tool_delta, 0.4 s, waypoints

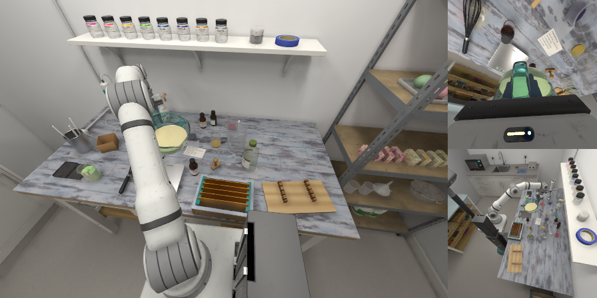R -326 504 651, 25 90 -35, 77 4 64, 23. Base. Head -84 47. Camera 757, 0 73 68, 100 0 0

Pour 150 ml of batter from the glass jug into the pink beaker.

R494507498495493495477 B500500500
